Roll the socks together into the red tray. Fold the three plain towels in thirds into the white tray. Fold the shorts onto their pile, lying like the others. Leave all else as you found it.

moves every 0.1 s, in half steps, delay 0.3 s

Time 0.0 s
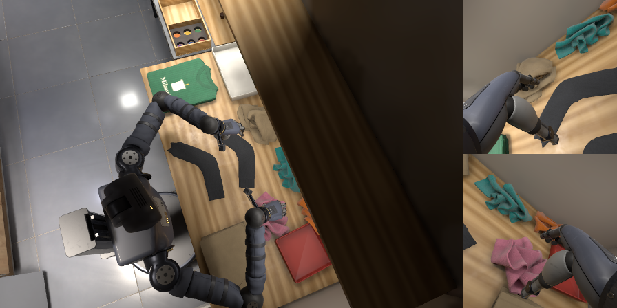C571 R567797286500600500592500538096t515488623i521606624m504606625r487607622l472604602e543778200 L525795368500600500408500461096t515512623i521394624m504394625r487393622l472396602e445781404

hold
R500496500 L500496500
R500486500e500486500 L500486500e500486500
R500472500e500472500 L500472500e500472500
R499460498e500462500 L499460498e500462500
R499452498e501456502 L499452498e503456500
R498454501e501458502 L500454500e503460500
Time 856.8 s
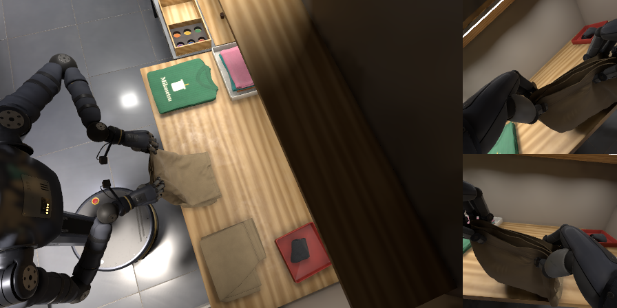C571 R447776310521575562593466510000t513544622i522556625m503558625r488551621l473553609e385781209 L441768340531595497405531497000t518457623i520442626m503448624r487451622l473449609e359729409

R501490510485490508500 L489504512485490508500
R501490510485490508500e548490522 L488504513485490508500
R499488511485490508500e555486518 L485504513487490506500
R499488511486490505500e557482517 L484504512487488506500
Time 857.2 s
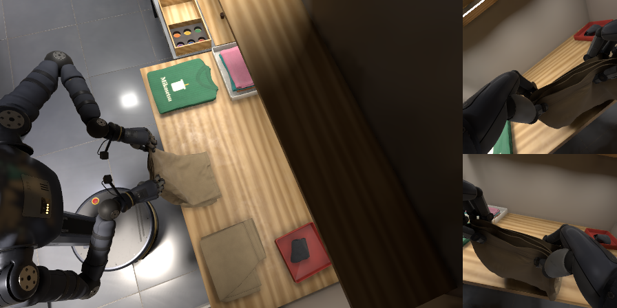C571 R446774312513582555594473519000t514544622i522556625m503557625r488551621l473553609e393780213 L439769342526596490404525487000t518457623i520442626m503448624r487451622l473449609e356727410

R501488513486488505500e555480518 L485504510484488506500
R502490511486488505500e554478516 L487506509484490506500
R504490510486488505500e554476516 L487508509486490505500
R504494507487490506500e547478512 L491510508488490505500
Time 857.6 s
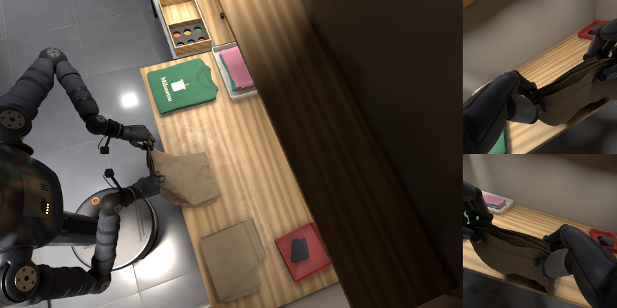C571 R446772315505588547594479528000t514544622i522556625m503557625r488551621l473553609e404777217 L437770344523596482404519478000t518457623i520442626m503448624r487451622l473449609e352724412

R507496505488492505500e542478508 L498510504491492505500
R517504504e530484503 L508512506494496505500
R527512506497498503500e518490503 L521516508
R535518509e512492505 L532520512
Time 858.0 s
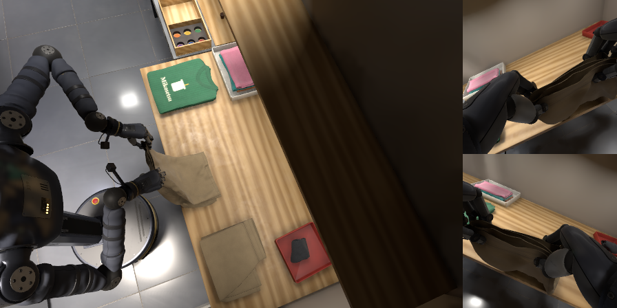C571 R446771317498593538592486538000t514544622i522556625m503557625r488551621l473553609e414773221 L434772345522594473406513469000t518457623i520442626m503448624r487451622l473449609e348722412

R540520513500500503500 L537522515500498503500
R543522513500500503500 L540522515498498504500
R545522512500500503500 L543522516
R542520511 L540522515498500501500
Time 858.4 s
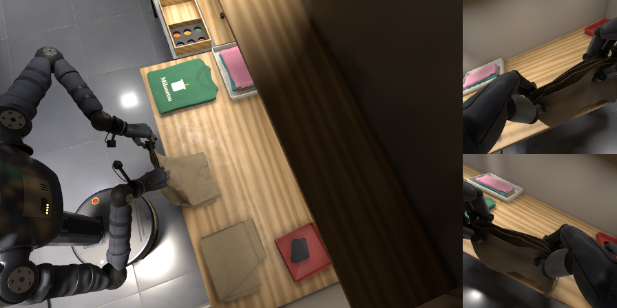C571 R451774319496594535591489540000t514544622i522556625m503557625r488551621l473553609e418771222 L438775347520594471406510467000t518457623i520442626m503448624r487451622l473449609e350724412

R539518511498500501500 L536520514500500503500
R537516512 L533518514
R537514512500502503500 L533516514e524502495
R538514510 L533516514498500501500e523500496
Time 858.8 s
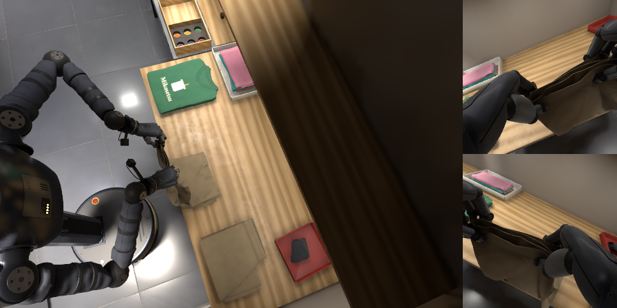C571 R459779322494594534591491540000t514544622i522556625m503557625r488551621l473553609e420769224 L447780350518594470406507466000t518457623i520442626m503448624r487451622l473449609e355727410

R538514510500500503500 L536516514e523506493
R536514511 L533516514500500503500e522510492
R533512511 L530514513500500503500
R528508508 L522512510
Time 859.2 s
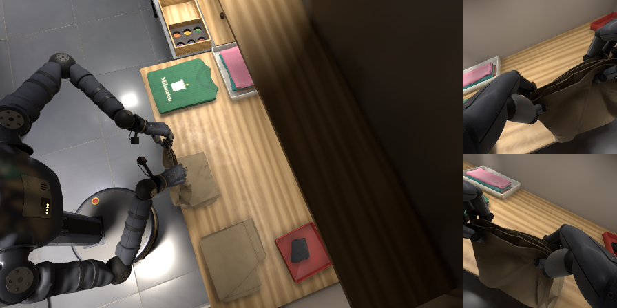C571 R466783324492594534592493540000t514544622i522556625m503557625r488551621l473553609e423768227 L454784353517594470406506466000t518457623i520442626m503448624r487451622l473449609e360728409

R520504504500500500500 L515508505
R511502501 L508504503
hold
hold
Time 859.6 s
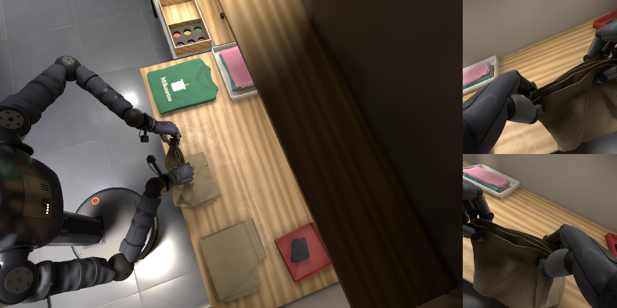C571 R473786327491594533591494540000t514544622i522556625m503557625r488551621l473553609e425766229 L461787355515594469406504467000t518457623i520442626m503448624r487451622l473449609e364730408

hold
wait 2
R502506499e504506499 L498510501e500508500
R502524499e504522499 L498526501e500524500
R502540499e502536499 L498542501e500538500
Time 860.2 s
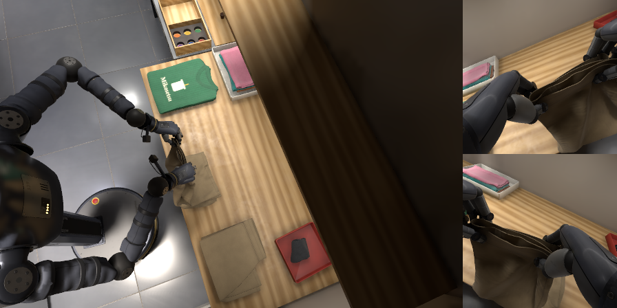C571 R474786327491594533591495540000t514544622i522556625m503557625r488551621l473553609e425766230 L462787355515594469406505467000t518457623i520442626m503448624r487451622l473449609e365731407

R502550499e499542498 L498552501e499546498
R503548497e499542498 L498550501e499546498
R502544496e500540500 L497544500e500542500
R500538497e503538500 L497538500e500538500
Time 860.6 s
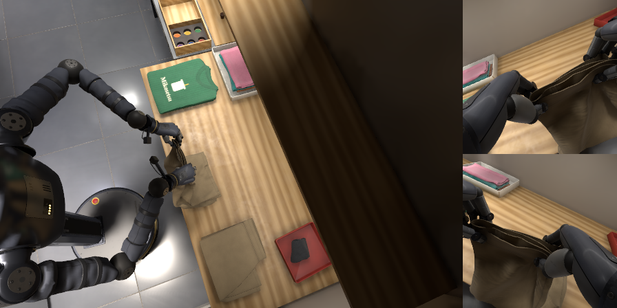C571 R474790327491594533591494540000t514544622i522556625m503557625r488551621l473553609e425770230 L462791355516594469406505467000t518457623i520442626m503448624r487451622l473449609e365735407

R500530497e506536500 L498532501e501536502
R502516499e507528502 L498518501e500526503
hold
hold
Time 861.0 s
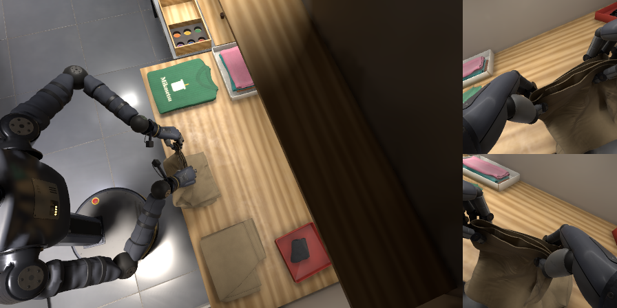C571 R474801327491594533591495540000t514544622i522556625m503557625r488551621l473553609e425779229 L462802355515594469406505467000t518457623i520442626m503448624r487451622l473449609e365745407

hold
hold
hold
R507502499498500501500 L505506503500500503500
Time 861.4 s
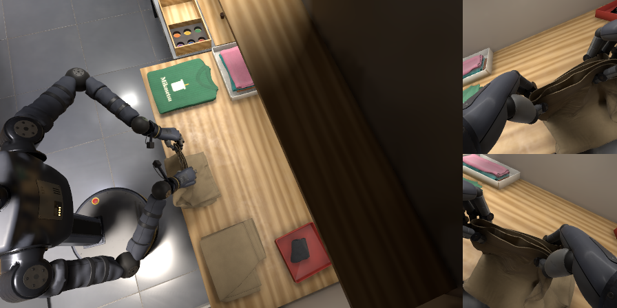C571 R474803327491594533591495540000t514544622i522556625m503557625r488551621l473553609e426783230 L462805356515594469406504467000t518457623i520442626m503448624r487451622l473449609e365748407

R514506501 L511508504
R522510504498500504500 L519512507498500504500
R529514506498500507500 L525518510498500507500
R533518508498502507500 L532520512498498507500
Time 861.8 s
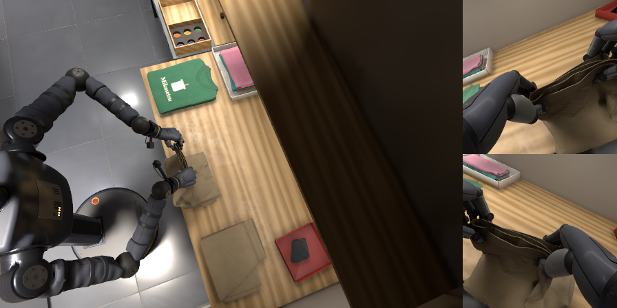C571 R474804327491594533591495540000t514544622i522556625m503557625r488551621l473553609e426783230 L462805356515594469406504467000t518457623i520442626m503448624r487451622l473449609e365748407

R536520508497502505500 L532522512498498507500
R535518507498500507500 L530522511500500506500
R531516505500500506500 L528520510498500504500
R525512505498500504500 L521514508498500504500
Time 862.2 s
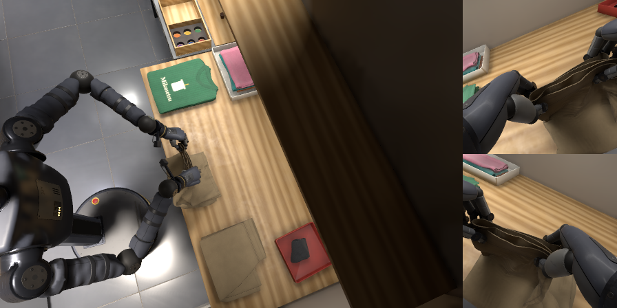C571 R479807329487594532592499540000t514544622i522556625m503557625r488551621l473553609e428781233 L467808357511594468406500466000t518457623i520442626m503448624r487451622l473449609e370749405

R518508503 L514510507
L507506505
hold
hold
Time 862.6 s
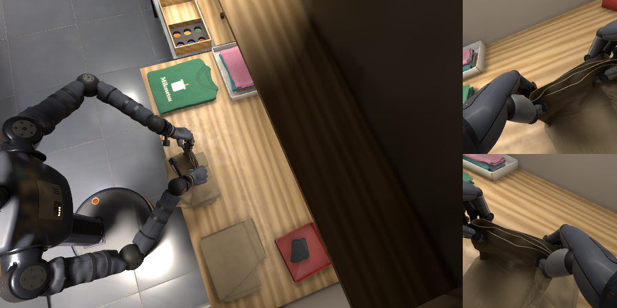C571 R485811331483594530592504540000t514544622i522557625m503557625r488551621l473553609e430778237 L473812359508594466406496466000t518457623i520442626m503448624r487451622l473449609e375751403

hold
B504500501
B515500502
B530500504
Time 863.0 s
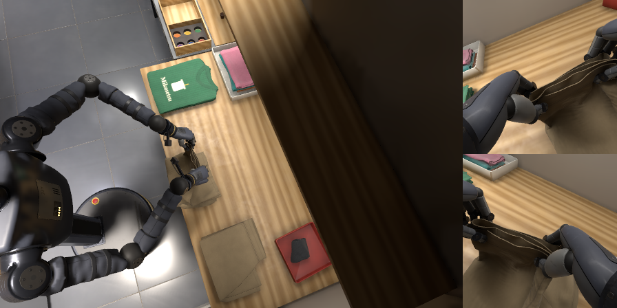C571 R486811331483594530592504540000t514544622i522557625m503557625r488551621l473553609e431777238 L474813359508594466406496466000t518457623i520442626m503448624r487451622l473449609e376751402

L505506503500500503500 B539500506
B539500507
B528500505
hold
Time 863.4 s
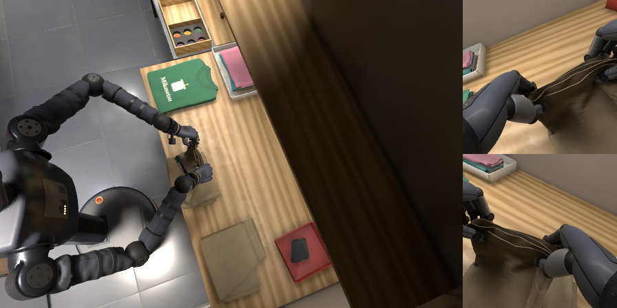C571 R493811334483594530591503541000t514544622i522557625m503557625r488551621l473553609e437777240 L481812362508594466406496466000t518457623i520442626m503448624r487451622l473449609e381751404

hold
L479490497
hold
hold
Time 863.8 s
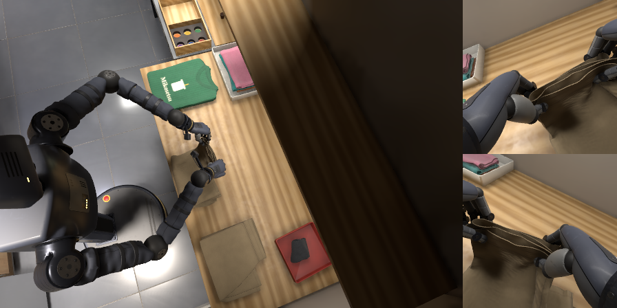C571 R505813339481594529591505542000t514544622i522557625m503557625r488551621l473553609e449777244 L492814367507594466407494465000t518457623i520442626m503448624r487451622l473449609e391751408

hold
hold
hold
hold
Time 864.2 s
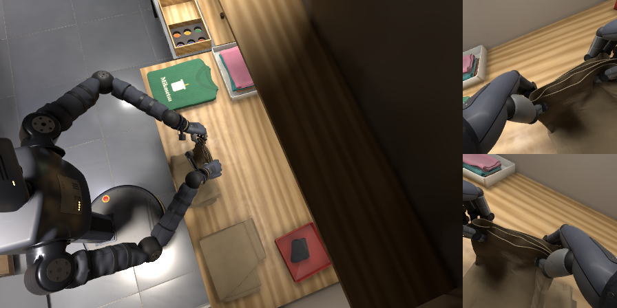C571 R501811338483594530591504542000t514544622i522557625m503557625r488551621l473553609e448777244 L489812366508594466407495465000t518457623i520442626m503448624r487451622l473449609e390751408

hold
R503502500 L503502500
hold
R503506500500500503500 L501506502500500503500
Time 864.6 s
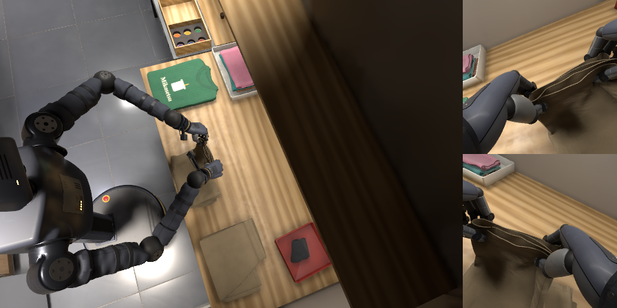C571 R502811338483594530591504542000t514544622i522557625m503557625r488551621l473553609e449777244 L489812366508594466407495465000t518457623i520442626m503448624r487451622l473449609e391751408

R501510502500500506500 L497510503498500504500
R503518503497500508500 L500520503497500508500
R505528503496498511500 L502528506495498512500
R507534505495498512500 L505532506495498512500
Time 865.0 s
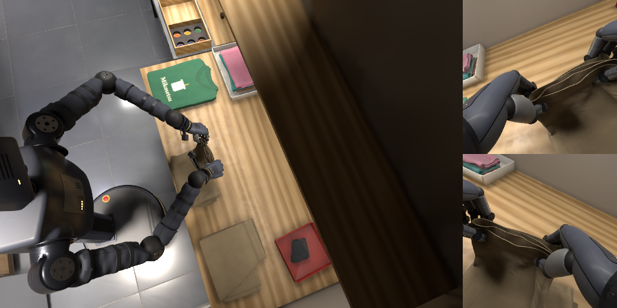C571 R502812339481594529591505542000t514544622i522556625m503557625r488551621l473553609e449777245 L490814366507594466407494465000t518457623i520442626m503448624r487451622l473449609e391751407

R507534505495500512500 L504534505495498512500
R507530505495500512500 L502532506495498512500
R504526505496498511500e514480519 L502526506496500511500
R505520503497500508500e516478510 L501520504499500508500
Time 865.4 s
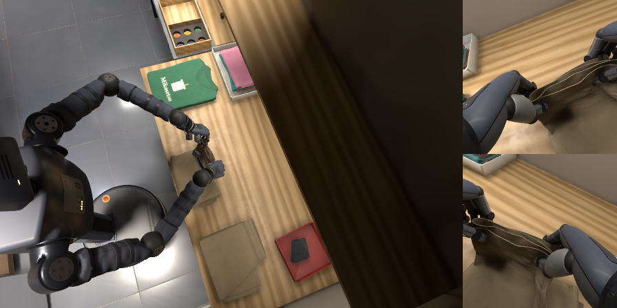C571 R503819340473593526590514542000t514544622i522556625m503557625r488551621l473553609e449775248 L491820367500593463408485464000t518457623i520442626m503448624r487451622l473449609e394752406

R503514500497500505500e511486506 L501514502500500506500
R502504499500500503500e504494502
hold
L498498501
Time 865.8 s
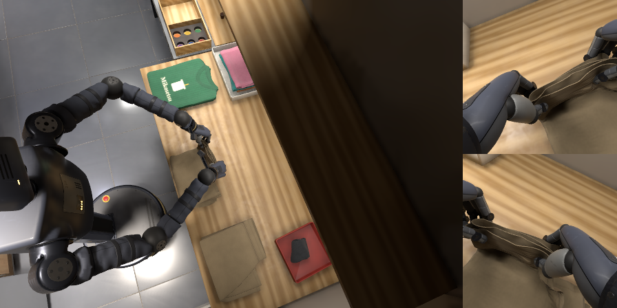C571 R504824341466591523588522542000t514544622i522556625m503557625r488551621l473553609e452771253 L491825368493592460409478464000t518457623i520442626m503448624r487451622l473449609e397754403

hold
hold
hold
hold
hold
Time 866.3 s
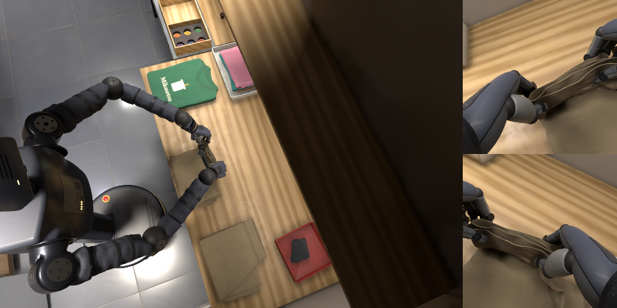C571 R504824340466591523588523542000t514544622i522556625m503557625r488551621l473553609e452771253 L491826368492591460409477465000t518457623i520442626m503448624r487451622l473449609e398754403

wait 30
R503500500t506531482i497479491m501488495 L501498502t503467481i499525489m502509496
R506500500t504516493i498488495m501494497r500504500l499504500e507490499 L505498503t500481491i500515494m501503498r500496500l499496500
R507498502502500499500t502497500i498500499m501500499r500508500l500506500e511488498 L505500503t498501499i500503498m500495500r500492500l501494500
R507498502t501490502i498503500m501502500r500508500l500506500e510490496 L507500502500500497500t497507501i500500499m500494500r500490500l500491500
R506500500t501485502i498507500m500506500r500509500l500508500e509492498 L505500503t496513502i499495499m500489501r500492499l500490500
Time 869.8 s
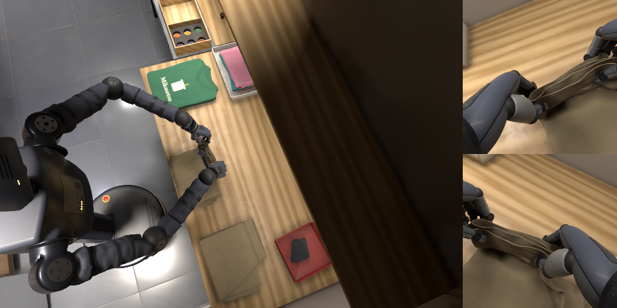C571 R504825341466591523588523542000t514544622i523556625m503557625r488551621l473553609e452771253 L491826368492591460409477465000t518457623i521442626m504448624r487451622l473449609e398754403

R504500502500500497500t501488502i499505500r500504500e508492501 L505498503t497510501i500497499m500493500r500494500
R505498503t500491501i500507500m500507500r500506500l500508500 L507498502t498510500i500493499m500493500r500492500l500492500
R505498503t500497500i500503500m500503500 L506498500502500499500t500503500i500497500m500498500r500495500l500495500
R505500503t500496500i500505500m500505500r500506500l500506500 L506498500t500504500i500494500m500495500r500493500l500493500
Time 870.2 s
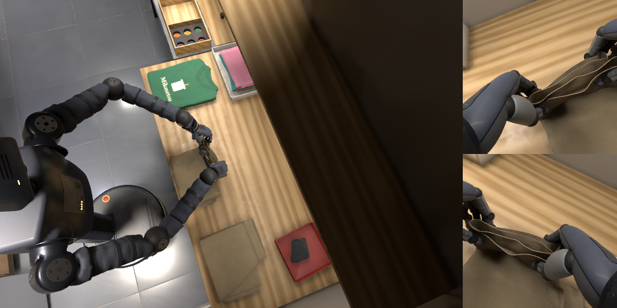C571 R506825341466591524588522542010t515535624i521560625m504560625r488560621l473560609e454768253 L492826369493592460409478464009t516465624i521440625m504440625r487442621l473440609e398754402

R505500503502500499500t500498500i500503500m500503500e507492502 L506498500t501504500i500496501m500496500r500495500l500495500
R505498503t500495500i500505500m500505500r500506500l500506500e509490498 L505500503500500497500t500505500i500495500m500495500r500494500l500494500
R506498500t500497500i500502500m500503500r500503500l500503500e509490498 L505500503l500497500
R506500500t500494500i500505500m500505500r500505500l500505500 L505500503t500505500i500495500m500495500r500495500l500495500
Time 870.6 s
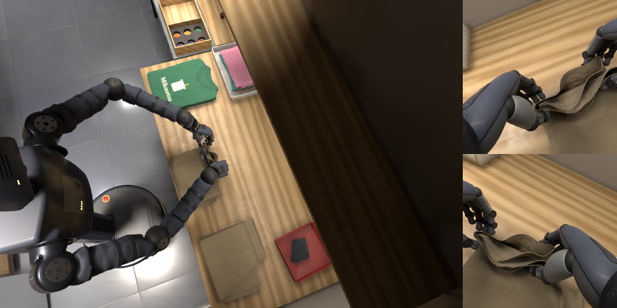C571 R507825342467591524588521542024t515527624i521567625m504566625r488566621l473568609e455767254 L493826369494592461409479464024t515473624i521434625m504434625r487434621l472432609e399754402

R507500502500500497500t500497500i500503500m500503500r500503500l500503500 L507498502502500499500
R510496505502500493500t500495500i500504500m500504500r500504500l500505500 L510498502502500496500t500504500i500496500m500496500r500496500l500496500
R511494506503500492500t500497500r500503500l500503500 L511496504503500492500t500504500i500497500m500497500r500497500l500497500
R512494505503500492500t500496500i500503500m500503500r500504500l500503500 L511496504504500489500i500497500m500497500r500497500l500497500
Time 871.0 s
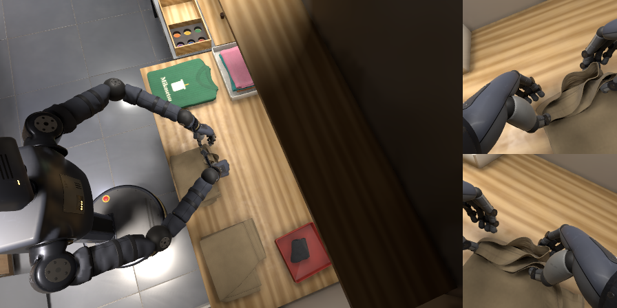C571 R508824342468591524589520542033t515523625i521571625m504571625r488571621l473573609e457765254 L495826370495592461409480464033t515477624i521429625m504429625r487428621l472426609e400754401

R512494505505500490500i500503500m500503500l500502500 L512496505504500489500t500504500i500497500m500497500r500497500l500497500
R512494505504500489500t500497500i500503500m500503500r500503500l500503500 L514496504503500492500
R512496505504500489500t500497500i500503500m500503500r500503500l500503500 L514494504503500492500t500503500i500497500m500497500r500497500l500497500
R512496505504500489500i500503500l500503500 L514494504504500489500
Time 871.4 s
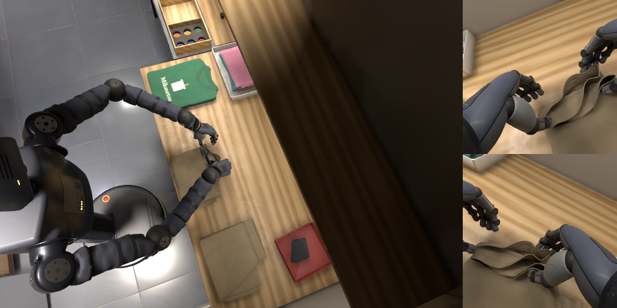C571 R511824343473593526589515542043t515518625i521576626m504576625r488577621l473579609e457765254 L497825371500593463408485464044t515483624i521424625m504424625r487423621l472421609e400755401

R511494504503500492500m500502500 L511494506504500489500
R506480498503500492500m500501500 L502482506503498492500
R499468493503500492500 L495468504503498492500
R495464488503500492500 L491462502503500492500e482484519
